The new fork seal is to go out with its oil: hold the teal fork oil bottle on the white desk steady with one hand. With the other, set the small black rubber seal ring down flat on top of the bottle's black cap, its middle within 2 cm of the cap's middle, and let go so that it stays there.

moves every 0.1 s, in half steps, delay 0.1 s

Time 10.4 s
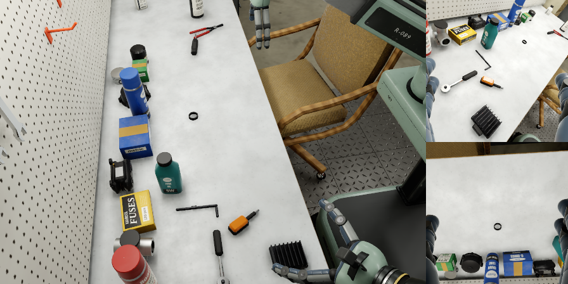C551 R523650478500600500515500401126t500425646i512574647m488574647e545600471 L532654314440542568561470573126t500575645i512426647m488426647e588634289

R500502500 L500502500
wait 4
L500502500
hold
hold
hold
R498504499500502500500t500501500i500499500m500499500 L499504502t500499500i500501500m500501500
R489512500501512504500t500512500i500488500m500488500 L493508513496496499500t500488500i500512500m500512500
R477522498499526508500 L486516527492492497500i500512500m500512500
R462534499498544512500t500511499i500489499m500489499 L478526545489488496500t500489500i500511500m500511500
R449544499497558516500t500507499i500490499m500490499 L470534560485484495500t500492499i500511499m500511499
R441552498495570520500t500506500i500489500m500489500 L465540570483480494500t500494500i500511500m500511500
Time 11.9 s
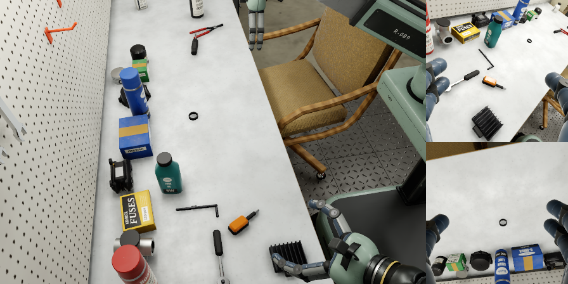C551 R519653478496600500499500400106t500438646i512561647m488561647e544603471 L530657319437546563557472577107t500563646i512439647m488439647e587634293

R436556496492578523500t500506500i500488500m500488500 L460544577481478493500t500494500i500510500m500510500
R434558496488582523500t500506500i500488499m500488499 L457548580481476493500t500494500i500505500m500505500
R434558494485582524500t500507500i500488495m500488495 L456548582483476494500t500495500i500501500m500501500
R434558494483582524500t500508500i500488490m500488490 L456548582483478494500t500496501i500507500m500507500
R437558493479582522500t500509500i500487485m500487485 L457548580485478495500t500499500i500501500m500501500
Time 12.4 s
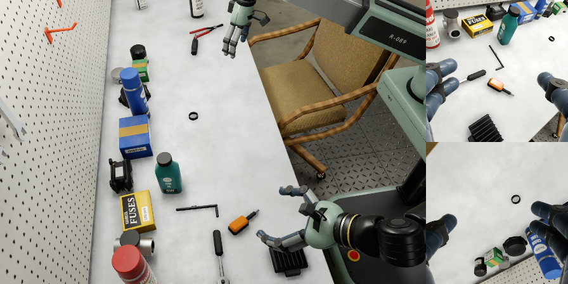C551 R506664477481598499449490415078t500447646i512542644m488542644e540612471 L521666333432556547543479588088t500554646i512449647m488449647e585637313

R437558493477580524500t500509497i500490489m500490489 L457550580485478495500t500498500i500503500m500503500
R439558491475580523500t500509493i500496493m500496493 L455552580487478495500t500498499i500498500m500498500
R439556491473580522500t500509490i500498498m500498498 L455552580488480498500
R442556490469578523500t500512486 L455550580488480498500
R442556490467578522500t500512495i500496499m500496499 L455552580490480499500
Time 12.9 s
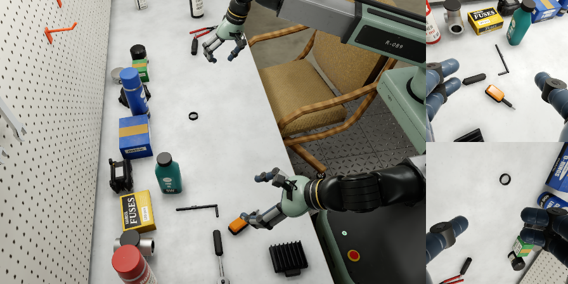C551 R493675475466594499415468458052t500462638i512531631m488531631e537623470 L512676349428562531530487595083t500551645i512451647m488451647e580641334

R444558491465576522500t500499501i500499500m500499500 L453552579492480499500
R446558491463576521500t500499499 L454554577493482502500
R448560492459574521500t500500495i500502500m500502500 L452554576492482504500
R450560491457574521500t500505497i500496499m500496499 L453556574494482504500
R450562491457572521500t500500499i500501500m500501500 L453556574494482506500
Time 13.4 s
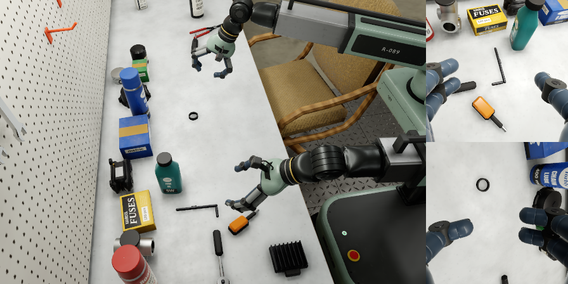C551 R481686473452588497413453515045t500468631i512530631m488530631e535636469 L502686364425563518517492598083t500551645i512451647m488451647e574648352

R452566492455572520500t500501499i500498499m500498499 L451558572495482509500
R454568492453570519500t500499498i500502500m500502500 L451560572495484513500
R457574491450570521500 L450560569497484516500
R458580492448568520500 L450562569495486520500
R460592492448566520500 L449564567496486524500
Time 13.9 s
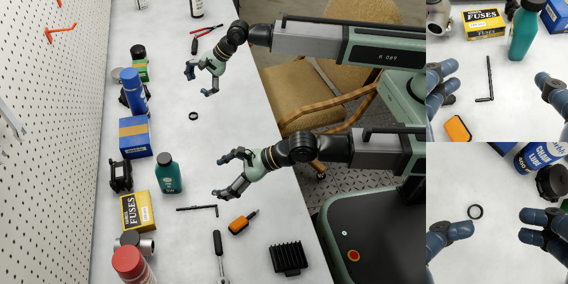C551 R471700471439579497441457568044t500469629i512529630m488529630e533650468 L491697378419558506505497600083t500551645i512451647m488451647e566659369

R463600496449562518500 L448564564497488527500
R470604496456552516500 L450562559497490527500
R477602498466542513500 L452558551497492527500
R486590497476528508500 L460552541498494523500
R492576499485518505500 L467544533500498517500
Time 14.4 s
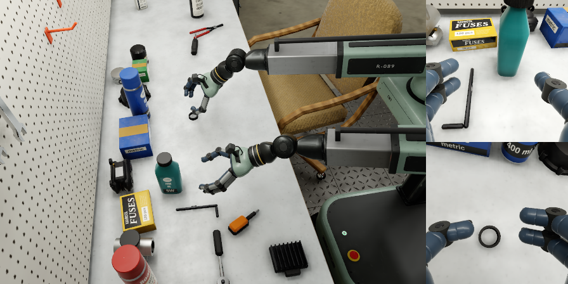C551 R464719471430571498476478594044t500468629i512530630m488530630e531670466 L481709389410543498497500600083t500551645i512451647m488451647e560676383

R496558499 L475534523500498511500
R498542499 L480526514
hold
L495510502
R501506498500500500500
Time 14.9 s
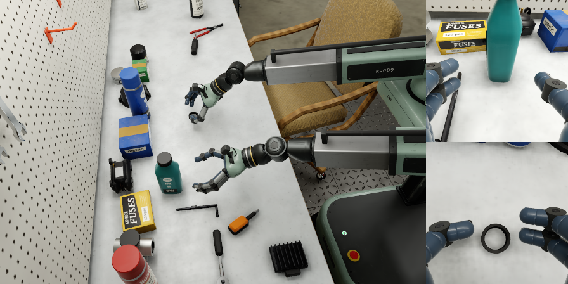C551 R463728471429570499481482597044t500468629i512530630m488530630e531681466 L476714393407538496496500600083t500551645i512451647m488451647e556685388

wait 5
L501502498
hold
hold
R502502501
R503506503
R504510506
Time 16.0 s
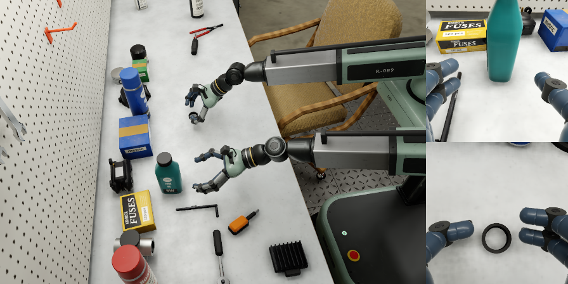C551 R463729471429570499481482597044t500468629i512530630m488530630e531681466 L476715393408538496496500600083t500551645i512451647m488451647e555686388

R503514503
R501516503
R502516501
R502516501
R500516500
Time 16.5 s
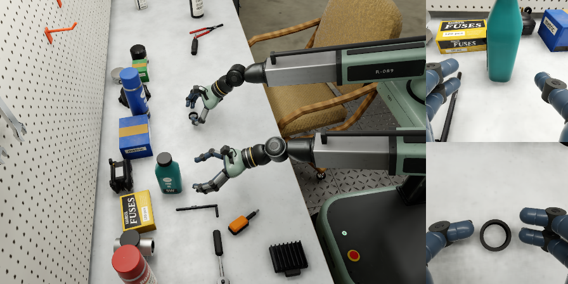C551 R464731471429570499481482597044t500468629i512530630m488530630e531683467 L476715393408538496496500600083t500551645i512451647m488451647e555686388

R500516500
R501518498
R501518498
R501518498
R500516500
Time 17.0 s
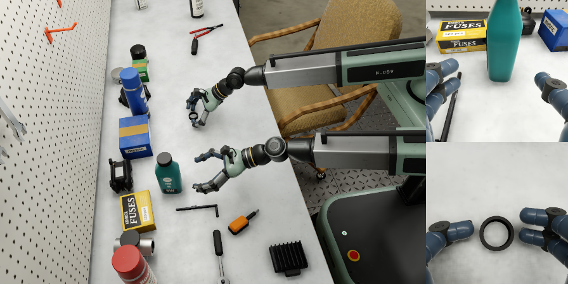C551 R464734471429570499481482597044t500469629i512530630m488530630e531686467 L476715393408538496496500600083t500551645i512451647m488451647e555686388

R500500500t500500501
hold
Rt500499502
hold
hold
hold
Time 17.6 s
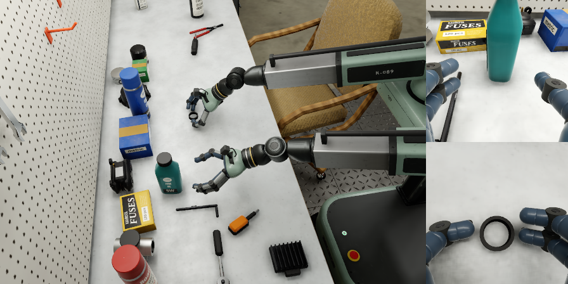C551 R464734471429570499481483597044t500469630i512530630m488530630e531686467 L476715393408538496496500600083t500551645i512451647m488451647e555686388

R500506500
R500508500t500506500i500495500m500495500
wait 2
Rt500499500i500500501m500500501
Rt500500499i500499500m500499500
Rt500503498i500497499m500497499
Rt500506498i500495498m500494498
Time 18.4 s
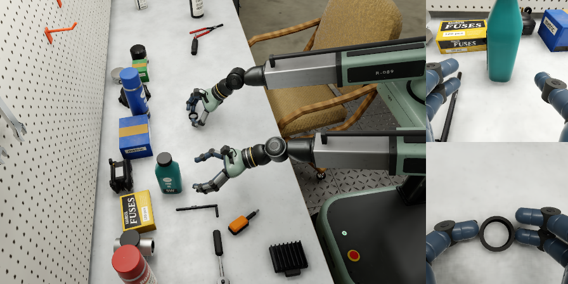C551 R464735471429570499481483597035t500473629i512525630m488525630e531686467 L476715393408538496496500600083t500551645i512451647m488451647e555686388

Ri500495498
Rt500505499i500496499m500495499
R501504498i500497500m500495499
hold
R501506498t500501500m500496500
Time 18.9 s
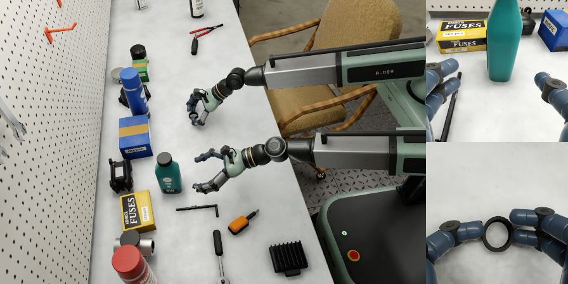C551 R464735471429570499481482597025t500479628i512519629m488522629e531686467 L476715393407538496496500600083t500551645i512451647m488451647e555686388

Rt500500501i500500501m500497500
Rm500497501
hold
Rm500498501
hold
Ri500501501
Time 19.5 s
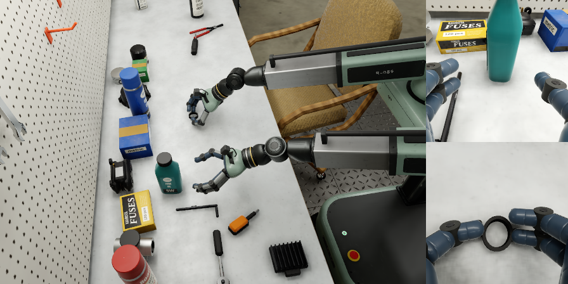C551 R464735471429570499481482597026t500478629i512520630m488522630e531686467 L476715393407538496496500600083t500551645i512451647m488451647e555686388

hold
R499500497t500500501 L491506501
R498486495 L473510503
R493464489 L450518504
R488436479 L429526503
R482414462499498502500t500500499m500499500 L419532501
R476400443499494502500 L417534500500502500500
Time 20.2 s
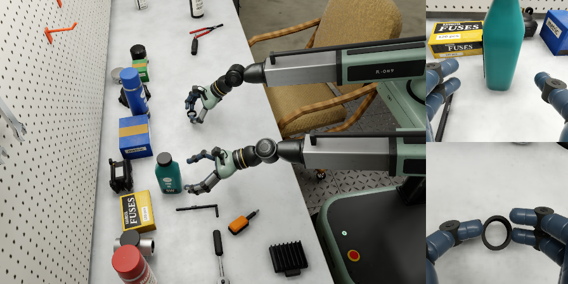C551 R463728469429570499481482597026t500478630i512520631m488521631e530682466 L468717394408538496496500600083t500551645i512451647m488451647e549688389

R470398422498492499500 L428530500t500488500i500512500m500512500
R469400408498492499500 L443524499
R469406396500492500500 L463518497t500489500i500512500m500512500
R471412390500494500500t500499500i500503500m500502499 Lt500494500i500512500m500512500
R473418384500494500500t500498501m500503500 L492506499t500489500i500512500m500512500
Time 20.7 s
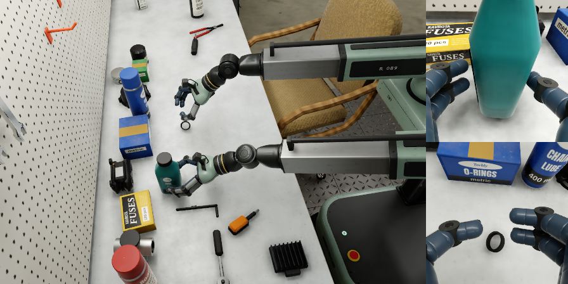C551 R457708453429570495477483596026t500477629i512520631m488521631e526666455 L455722394408538497497500600060t500540645i512462647m488462647e535693389

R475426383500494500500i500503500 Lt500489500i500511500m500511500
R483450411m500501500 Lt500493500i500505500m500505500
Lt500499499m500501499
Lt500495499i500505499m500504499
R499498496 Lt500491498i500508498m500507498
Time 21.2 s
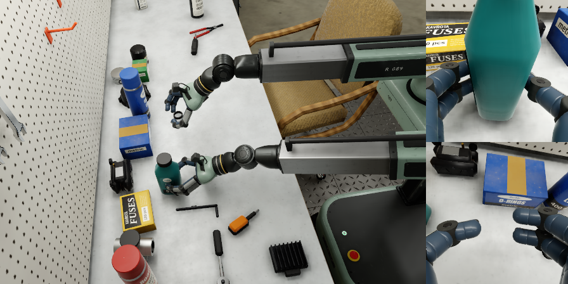C551 R453697435429570493474483595031t500475630i512523631m488523631e522655440 L455723394408538497497500600046t500534646i512470647m488471647e534693389

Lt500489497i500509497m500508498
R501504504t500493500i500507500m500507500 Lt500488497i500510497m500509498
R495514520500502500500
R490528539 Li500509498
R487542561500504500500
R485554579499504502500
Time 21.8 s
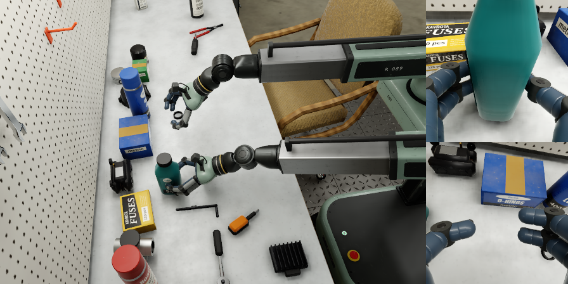C551 R452698437429570493474483595043t500469630i512529631m488529631e521656441 L455723394408538497497500600044t500533645i512472646m488472646e534693389

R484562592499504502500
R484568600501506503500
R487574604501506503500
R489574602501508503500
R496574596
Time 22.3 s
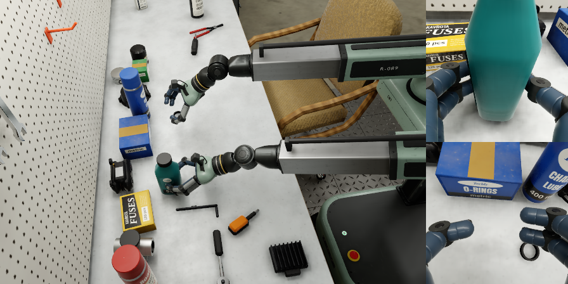C551 R449710455428569496478483596045t500468630i512530631m488530631e518666455 L455723394408538497497500600044t500533645i512472646m488472646e534693389

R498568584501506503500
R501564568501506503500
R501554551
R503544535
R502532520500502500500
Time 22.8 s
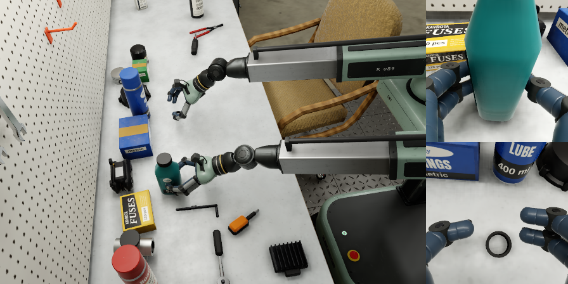C551 R448724472427568499482482597045t500468630i512530631m488530631e517678467 L455723394408538497497500600044t500533645i512472646m488472646e534693389

hold
R501510503
hold
hold
hold
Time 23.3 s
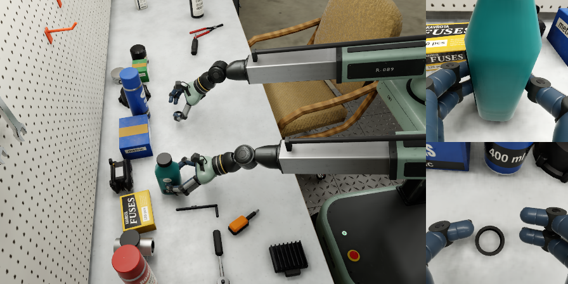C551 R448728474427568499483482597045t500468630i512530631m488530631e517682469 L455723394408538497497500600044t500533645i512472646m488472646e534693389

hold
R503506497
R506508496
R506512496
R506514496
R506514496
R504516495
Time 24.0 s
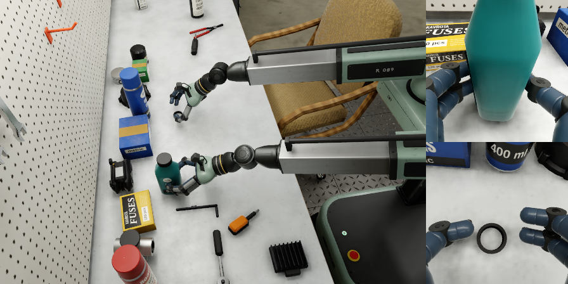C551 R449729474427568499483482597045t500468630i512530631m488530631e517683469 L455723394408538497497500600044t500533645i512472646m488472646e534693389

R503516497
R503516499
R503514499
R501514498
R501514498
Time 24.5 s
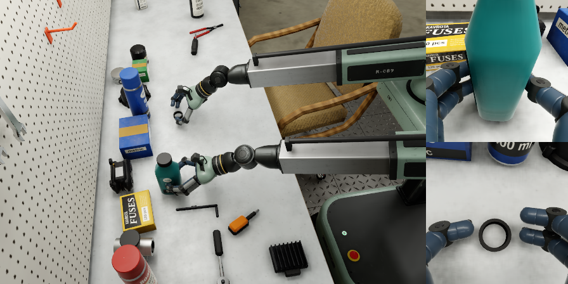C551 R449732473427568499483482597045t500468630i512530631m488530631e518686468 L455723394408538497497500600044t500533645i512472646m488472646e534693389

R500516500
R500516500
R502516501
R500500500
R502500501
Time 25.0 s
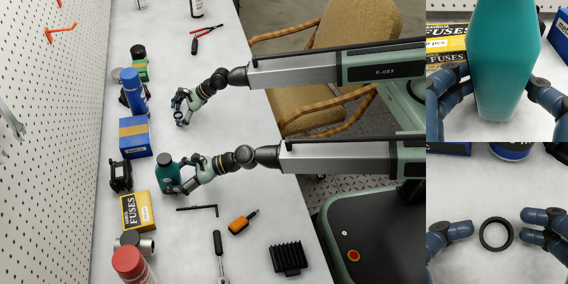C551 R449734473427568499483482597045t500469629i512530631m488530631e518687468 L455723394408538497497500600044t500533645i512472646m488472646e534693389

hold
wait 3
R501504498
R501506498t500503500i500495500m500495500
hold
R500506500t500507500i500495500m500495500
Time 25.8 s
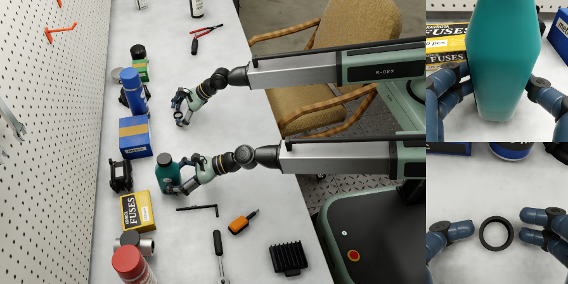C551 R449734473427568499483482597042t500469630i512528631m488528631e518687468 L455723394408538497497500600044t500533645i512472646m488472646e534693389

Rt500502500i500499500m500500499
Rt500503499i500499499m500499499
Rt500504498i500497498m500497498
Rt500506498i500495498m500495499
hold
Rt500505499i500496500m500496500
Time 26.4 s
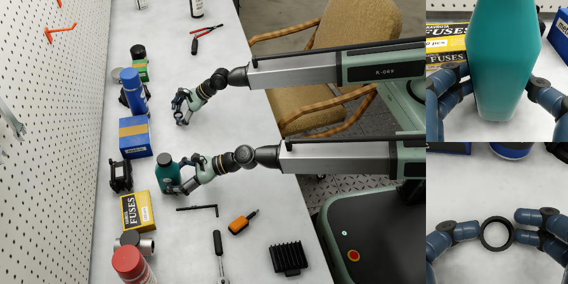C551 R449735473427568499483482597031t500476628i512523629m488524629e517688468 L455723394408538497497500600044t500533645i512472646m488472646e534693389

Ri500497500m500496499
Rm500496499
R501504498t500502500m500496500
Rt500500501i500501501m500498501
hold
